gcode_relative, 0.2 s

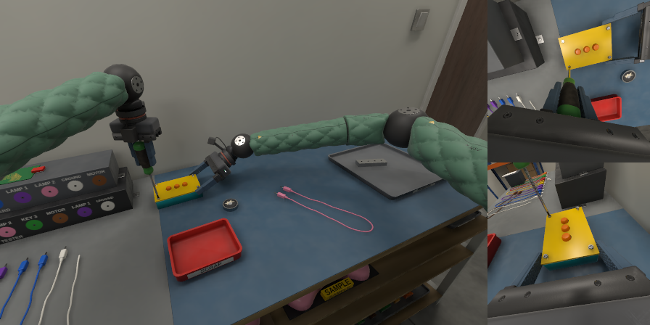R 912 26 33, 13 87 -47, 99 -15 0, 100. L 886 164 179, 0 1 -100, -59 -81 0, 29. Base. Camera 267 210 487, 74 -44 -51, -53 -85 -4

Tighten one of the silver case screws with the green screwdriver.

T1 G91 G1 X0.0 Y0.0 Z0.0 A0.0 B0.0 C0.0 S88.0
T2 G91 G1 X2.5 Y1.4 Z0.0 A0.1 B0.0 C-21.6 S10.4
